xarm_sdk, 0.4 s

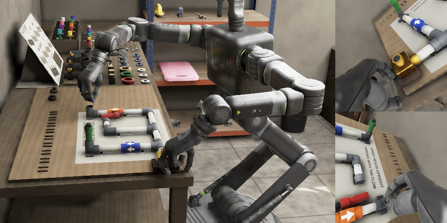R 630 5 949, 0 4 -100, 81 59 2, 0, tips 16 45 121, 23 55 124, 6 55 123, -10 40 65, -21 39 59. L 490 503 888, 0 0 -100, -98 22 0, 42, tips 15 -18 124, 24 -75 125, 6 -75 125, -10 -40 66, -21 -39 59. Base. Camera 969 1604 1571, -35 -86 -38, -93 36 2
right.set_servo_cartesian([630.4, 4.8, 948.6, 178.9, -1.9, 126.2])
right.set_gripper_position(0)
right.move_thumb(15.9, 45.2, 120.8)
right.move_index(23.0, 55.0, 123.6)
right.move_middle(6.1, 54.9, 122.6)
right.move_ring(-9.7, 40.4, 64.8)
right.move_little(-21.5, 39.4, 58.5)
left.set_servo_cartesian([489.7, 502.5, 887.7, -179.7, 0.0, -102.6])
left.set_gripper_position(375)
left.move_thumb(14.8, -17.9, 124.4)
left.move_index(23.8, -75.4, 125.1)
left.move_middle(6.4, -75.2, 125.3)
left.move_ring(-10.2, -40.4, 65.6)
left.move_little(-21.2, -38.8, 59.5)
base.move(0.0, 0.0, 0.0)

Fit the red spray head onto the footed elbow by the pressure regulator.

right.set_servo_cartesian([604.1, 26.6, 944.8, 179.3, -1.0, 154.2])
right.set_gripper_position(70)
right.move_thumb(14.8, 35.2, 124.5)
right.move_index(24.1, 58.8, 125.7)
right.move_middle(6.2, 58.0, 125.3)
right.move_ring(-9.7, 40.4, 65.3)
right.move_little(-21.2, 39.5, 59.0)
left.set_servo_cartesian([489.9, 502.7, 887.5, -179.7, 0.0, -102.6])
left.set_gripper_position(371)
left.move_thumb(14.9, -18.1, 124.4)
left.move_middle(6.4, -75.1, 125.3)
left.move_ring(-10.2, -40.3, 65.1)
left.move_little(-20.9, -38.9, 59.5)
base.move(0.1, 0.1, 0.0)
